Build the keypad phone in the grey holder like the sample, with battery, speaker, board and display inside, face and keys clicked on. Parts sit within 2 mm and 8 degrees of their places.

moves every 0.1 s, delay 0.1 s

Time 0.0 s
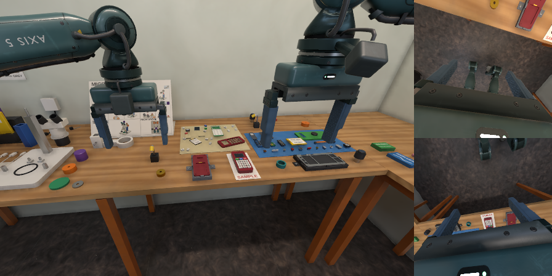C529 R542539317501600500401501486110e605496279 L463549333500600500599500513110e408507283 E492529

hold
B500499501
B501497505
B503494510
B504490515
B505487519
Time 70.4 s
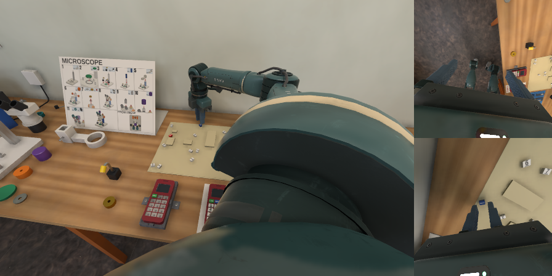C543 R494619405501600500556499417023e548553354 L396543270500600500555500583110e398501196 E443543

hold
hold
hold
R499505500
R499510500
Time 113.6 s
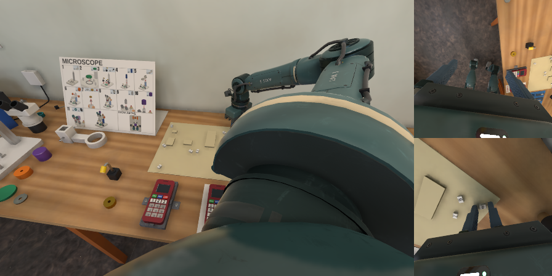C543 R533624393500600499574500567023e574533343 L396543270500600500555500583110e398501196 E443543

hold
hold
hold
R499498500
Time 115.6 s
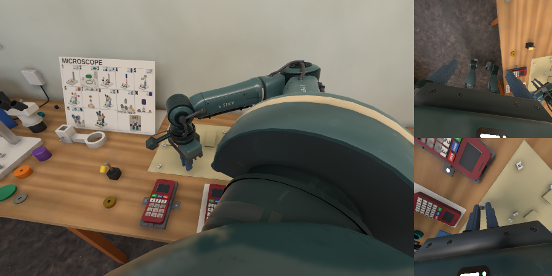C543 R481612331501600500426500567013e549552354 L396543270500600500555500583110e398501196 E443543

R459500451500463500500
R464502455499467500500
R472506466499475501500
R482509479499484501500
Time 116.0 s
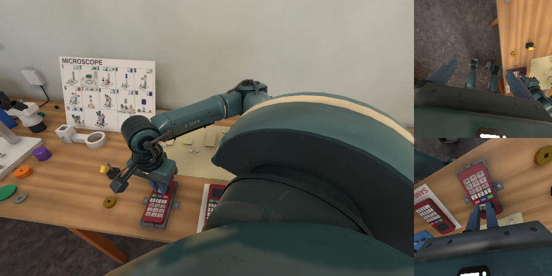C543 R465613311501600500402500521013e524563354 L396543270500600500555500583110e398501196 E443543

R492508490500492500500
hold
R500501500
hold
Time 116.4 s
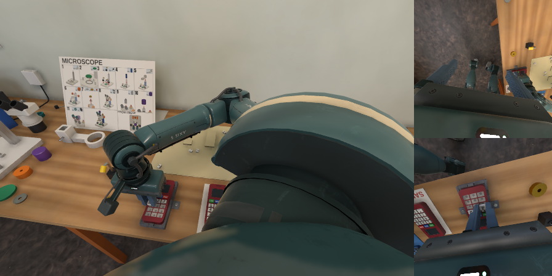C543 R462615307500600501401500511013e521565353 L396543270500600500555500583110e398501196 E443543

hold
R499502500496500504500
R499504500493499506500
R500505501495499505500
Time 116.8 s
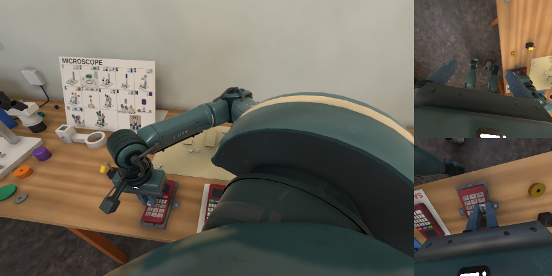C543 R461616307497600497401497511013e522564353 L396543270500600500555500583110e398501196 E443543

R500504501
R501503501
R502502501500500499500
R501501500503500496500
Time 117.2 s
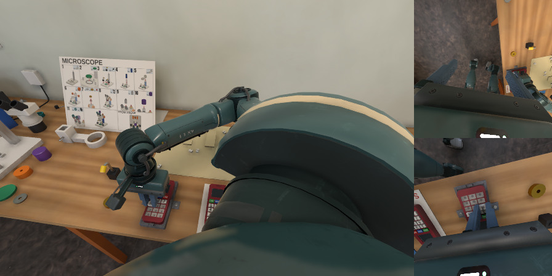C543 R462617307494600494401495510013e527564354 L396543270500600500555500583110e398501196 E443543

R499501499506500494500
R499501499505500496500
hold
R500500500501500500500
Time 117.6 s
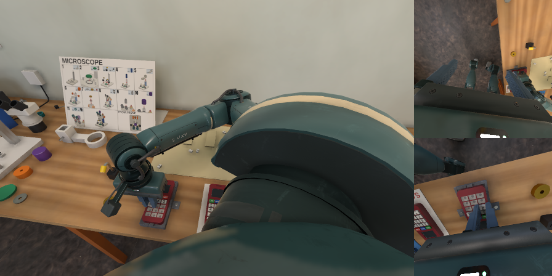C543 R462618307500600500401500510013e522565353 L396543270500600500555500583110e398501196 E443543

hold
hold
R500500500500500500510
R500500500500500500506
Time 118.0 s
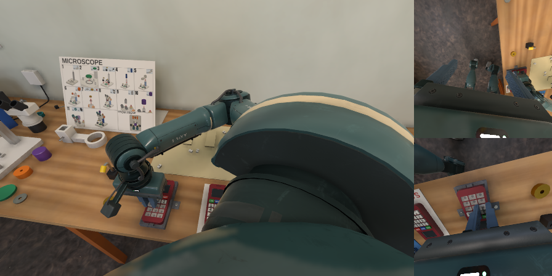C543 R462618307500600501401500510015e521566353 L396543270500600500555500583110e398501196 E443543

R500499500
R500497500
R500495500
hold
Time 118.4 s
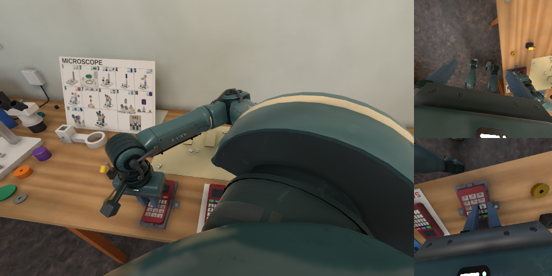C543 R461617307500600501401500510019e521565353 L396543270500600500555500583110e398501196 E443543

hold
R501500500500501500488
hold
R500499500
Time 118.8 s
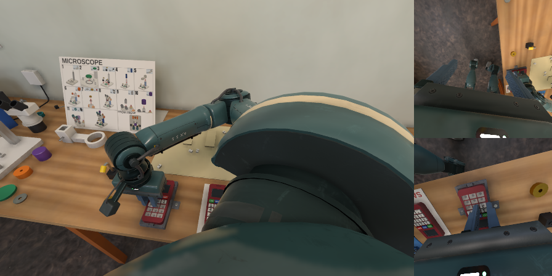C543 R462616307500600501401500511012e521565353 L396543270500600500555500583110e398501196 E443543

hold
R500501500
R500505500
R500508500
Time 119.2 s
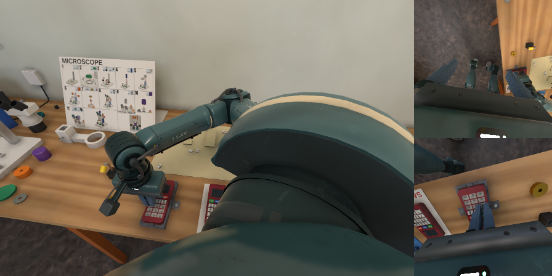C543 R462616307500600501401500511005e521565353 L396543270500600500555500583110e398501196 E443543

R500508500
R500507500
hold
hold
R503497503
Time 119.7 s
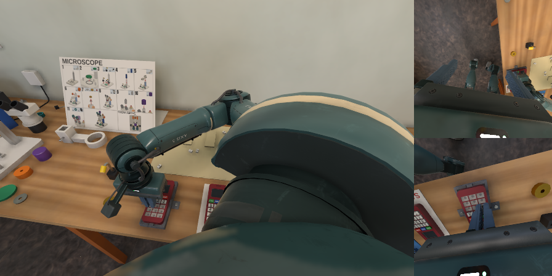C543 R461618307500600501401500511005e521566353 L396543270500600500555500583110e398501196 E443543

R508488509499500500500
R520488522
R532494533500501500514
R539499540500502500500
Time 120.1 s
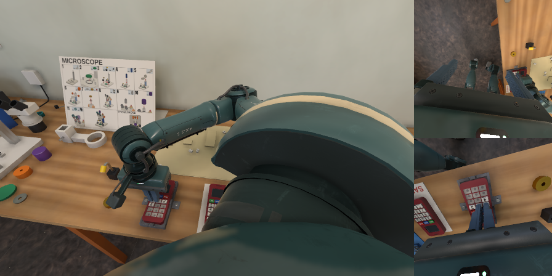C543 R466615312500600500401500511005e528562354 L396543270500600500555500583110e398501196 E443543

R541500542500502500500
R541500543
R541500543500501499500
R542499544500502499500
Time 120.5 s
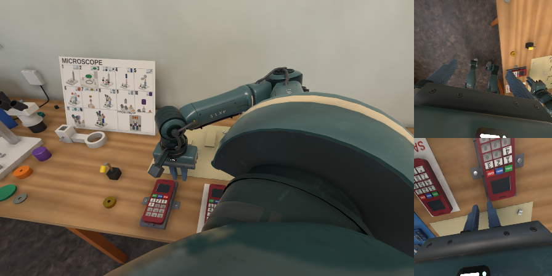C543 R483615329500600500401500513019e553550353 L396543270500600500555500583110e398501196 E443543

R542499544500502500500
R542500543500502500500
R542500543
R541499543500502500500e523479481
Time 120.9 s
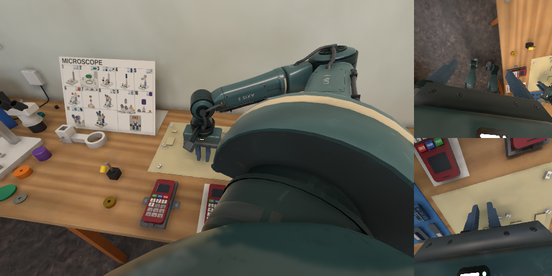C543 R501615348500600499401500516019e572535345 L396543270500600500555500583110e398501196 E443543

R541499543e518485483
R541500543500502500500
R542501543
R539500541501501499500
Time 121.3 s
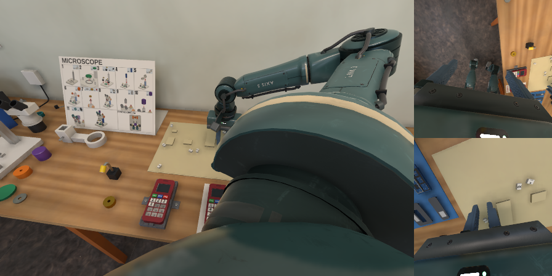C543 R518614366500600499402500519019e580527337 L396543270500600500555500583110e398501196 E443543

R534503535501501499500
R522511523500501500500
R510517511
R502514503
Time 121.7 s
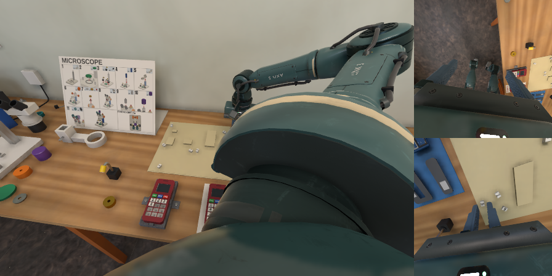C543 R532616380500600499402500521019e581525336 L396543270500600500555500583110e398501196 E443543

hold
R500501500
hold
hold
R500505500
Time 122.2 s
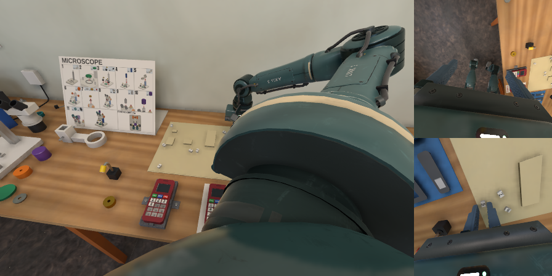C543 R533620381500600499402500521019e580526337 L396543270500600500555500583110e398501196 E443543

R499509500
R500510500
R500507500
R500504500
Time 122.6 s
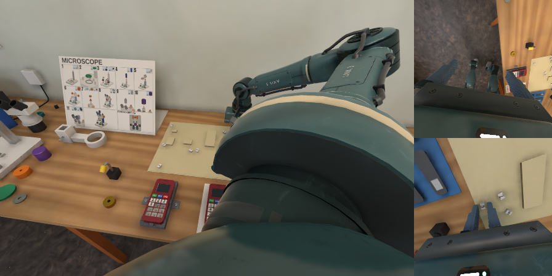C543 R533623381500600499402501521019e579527338 L396543270500600500555500583110e398501196 E443543

R500502500500500500488
hold
hold
hold
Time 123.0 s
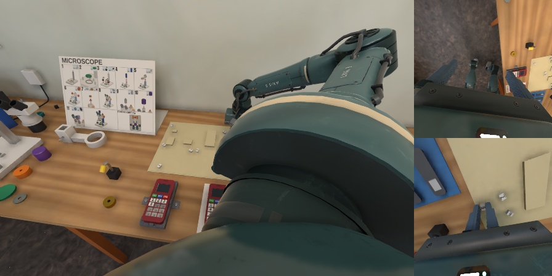C543 R533624381500600499402501521010e579528338 L396543270500600500555500583110e398501196 E443543

R499498500
R499488500501500500497
R498476498501501500500
R490472487500507500500e510493490
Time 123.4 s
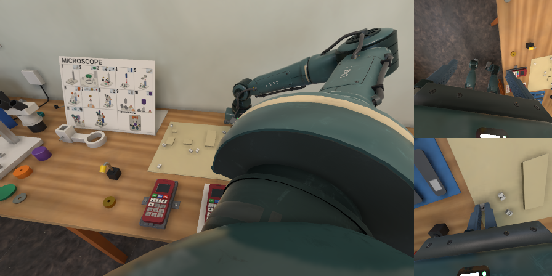C543 R533620381500600500402500521009e580526337 L396543270500600500555500583110e398501196 E443543

R478475475500514500500
R468485465500520500500
R463496458500523500500
R460501455500525500500
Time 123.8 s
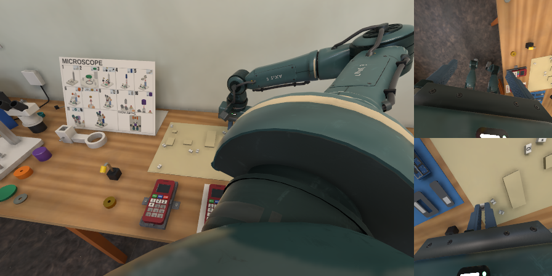C543 R524613372500600500408500538009e581525335 L396543270500600500555500583110e398501196 E443543

R459501455500526501500
R460500455499526501500
R460500455499526501500
R460501456500526500500
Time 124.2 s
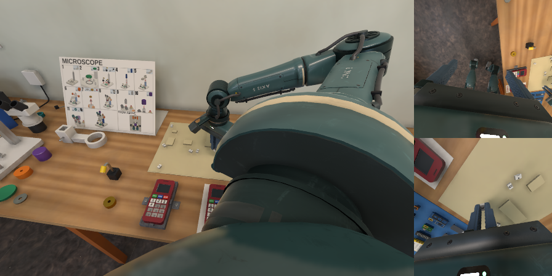C543 R507612353500600500427500569009e576530341 L396543270500600500555500583110e398501196 E443543

R460501455500526500500
R460501455500526500500
R459500455500527501500
R459500455499527501500e445536516
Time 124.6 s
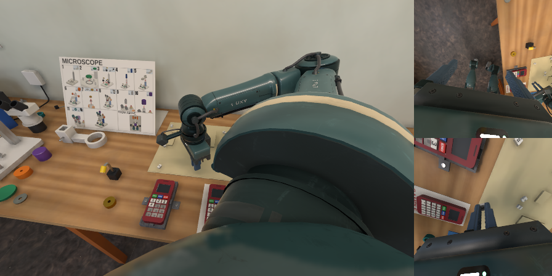C543 R490612334500600500457500590009e562543350 L396543270500600500555500583110e398501196 E443543

R460500455499526500500
R463500458499524500500
R466501462499522500500
R475506472500517500500
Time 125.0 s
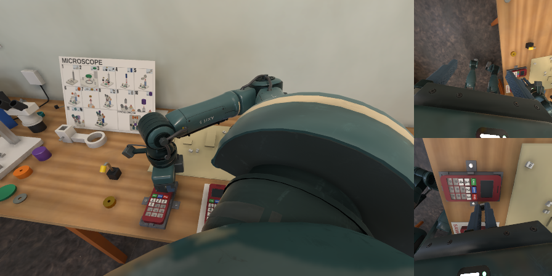C543 R474612315500600500493500600009e537558355 L396543270500600500555500583110e398501196 E443543

R484510482500511500500
R493508491
hold
R500501500
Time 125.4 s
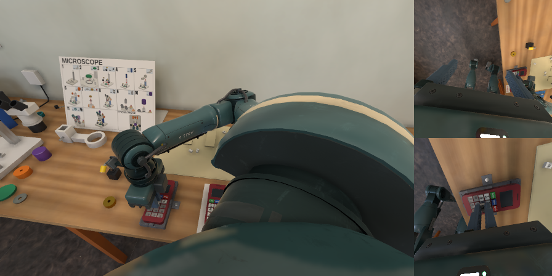C543 R466615306501600500510500599009e525566353 L396543270500600500555500583110e398501196 E443543

hold
hold
hold
R500502500497500503500
R499504501494500506500
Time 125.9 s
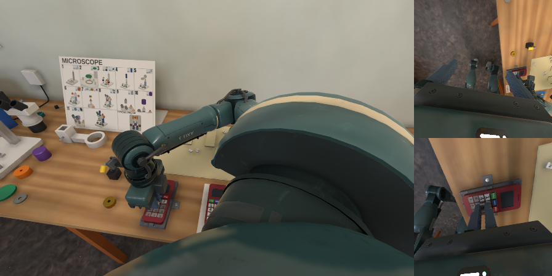C543 R466615306500600500510500599009e525566353 L396543270500600500555500583110e398501196 E443543

R500504501495500505500
R500504500
R501503501
R502502502
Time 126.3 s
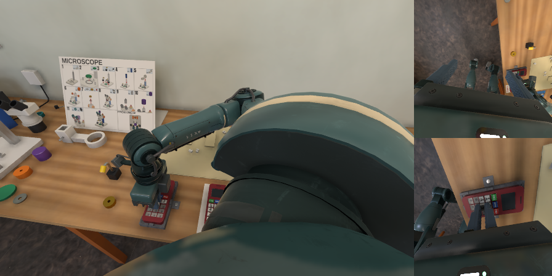C543 R466617307494600494510507599009e530565353 L396543270500600500555500583110e398501196 E443543

R501501501503500497500
R499502499506500494500
R499502499505500495500
hold
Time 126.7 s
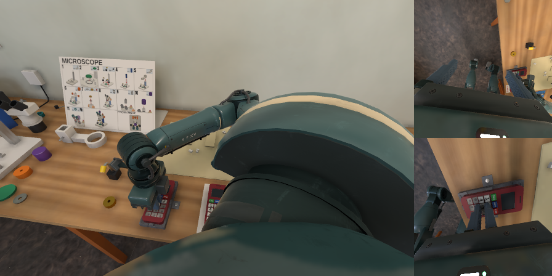C543 R466618307500600500510500599009e526567353 L396543270500600500555500583110e398501196 E443543

R500500500501500500500
hold
hold
R500500500500500500506
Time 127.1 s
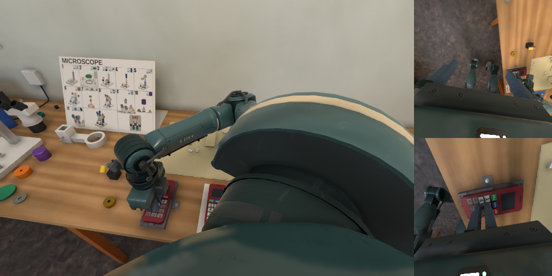C543 R466618307500600501510499599009e525567353 L396543270500600500555500583110e398501196 E443543

hold
hold
hold
R500499500
R500497500
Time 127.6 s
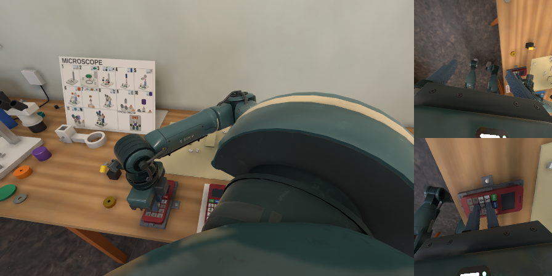C543 R466618307500600501510499599015e525567353 L396543270500600500555500583110e398501196 E443543

R501495500500501500500
hold
hold
hold
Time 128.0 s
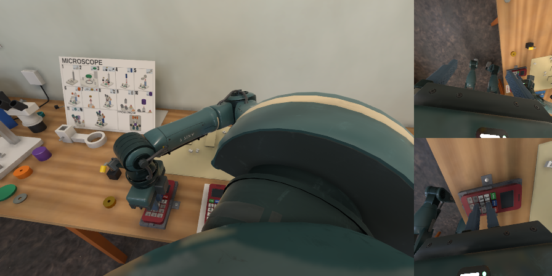C543 R466616307500600501511499599015e525566353 L396543270500600500555500583110e398501196 E443543

R499500500500500500492
hold
R500499500
hold
R500502500
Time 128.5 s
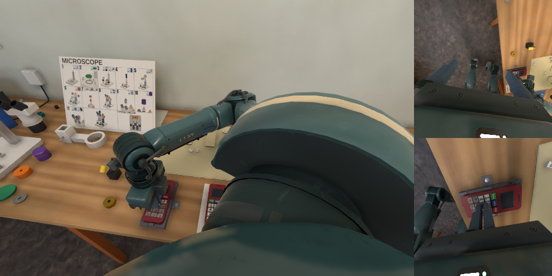C543 R466616307500600501511499599004e525566353 L396543270500600500555500583110e398501196 E443543

R500506500
R500509500
R500508500
R500507500
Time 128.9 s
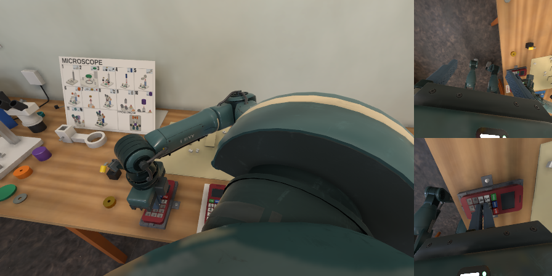C543 R466618307500600501511499599004e525567353 L396543270500600500555500583110e398501196 E443543

hold
hold
R504497506499498500500
R509488514499496500500
R519488530500492500500
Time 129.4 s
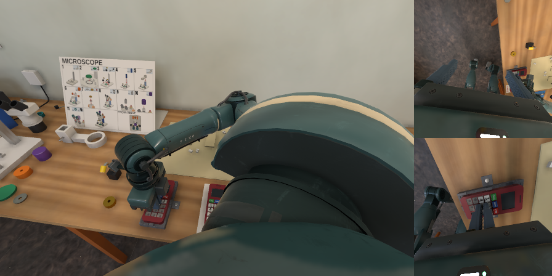C543 R467617307500600500510500600004e526566353 L396543270500600500555500583110e398501196 E443543

R528494543500488500518
R534499552500486500500
R535500555500485500500
R535499556500485500500
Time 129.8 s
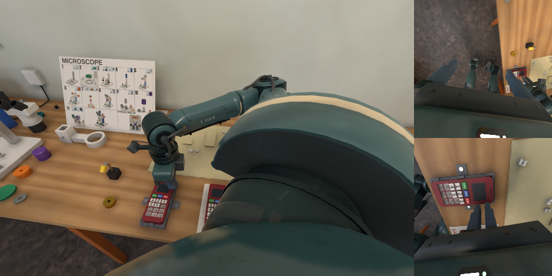C543 R477614324500600500495500600014e546555354 L396543270500600500555500583110e398501196 E443543

R536499555500484500500
R536500555500484499500
R536500556500484499500
R535499555500484500500
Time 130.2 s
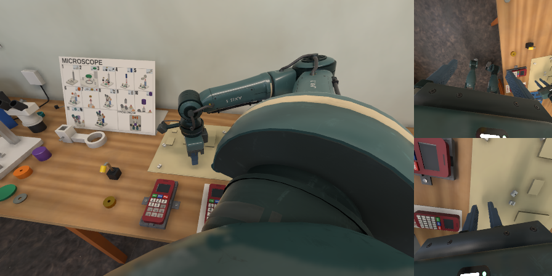C543 R492614348500600499473501596022e565541349 L396543270500600500555500583110e398501196 E443543

R535499555501484500500
R536500555501484500500
R535500554500485500500
R534500553500485500500
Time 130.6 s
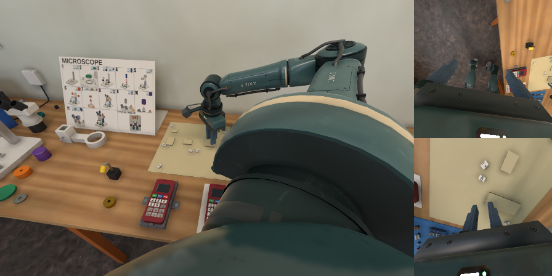C543 R507614371500600499452501588022e572533344 L396543270500600500555500583110e398501196 E443543

R530503547500486500500
R520511532501490500500
R510518516
R503515505500498499500
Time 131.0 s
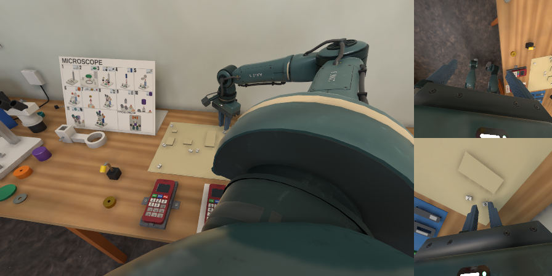C543 R520617391500600499436501577022e571534345 L396543270500600500555500583110e398501196 E443543

hold
hold
hold
hold
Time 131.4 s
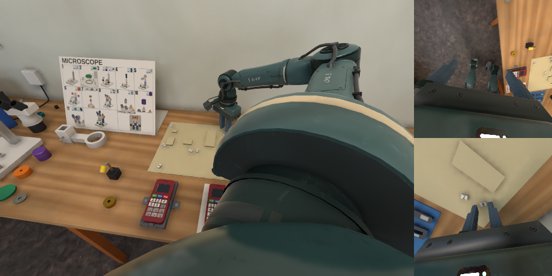C543 R521620392501600499435501576022e571535345 L396543270500600500555500583110e398501196 E443543

R500505500
R500510500
R499510500
R500507500
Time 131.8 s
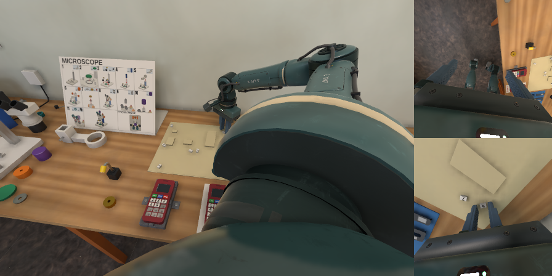C543 R521623392501600499435501576022e570536345 L396543270500600500555500583110e398501196 E443543

R500504500
R500502500500500500486
hold
hold
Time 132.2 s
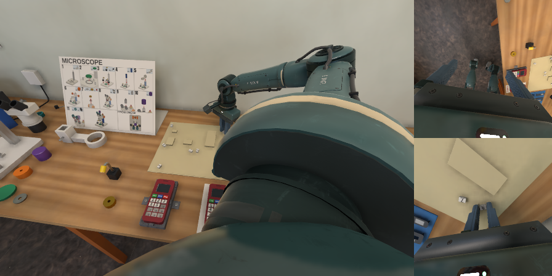C543 R521624392501600499435501576014e570537346 L396543270500600500555500583110e398501196 E443543

hold
R500498500
R500488500
R498477498
R492472486501497500500
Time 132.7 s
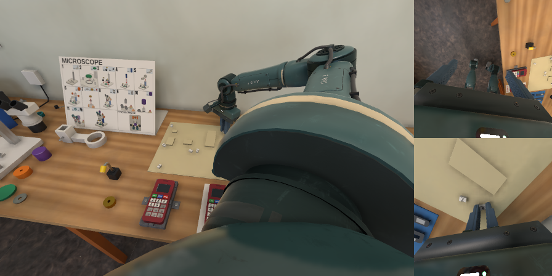C543 R521622392501600499435501576013e570536345 L396543270500600500555500583110e398501196 E443543

R484475472501493500500e510491493
R477485459500489500500e508495494
R472495452499487500500e502502499
R470500449499487500500e498505502
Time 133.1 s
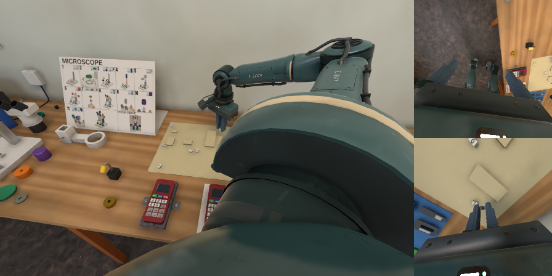C543 R514612381501600500429500570013e574533343 L396543270500600500555500583110e398501196 E443543

R469500448500487500500e494504504
R470501448500487500500e490508508
R470501448499487500500
R469500449499487500500
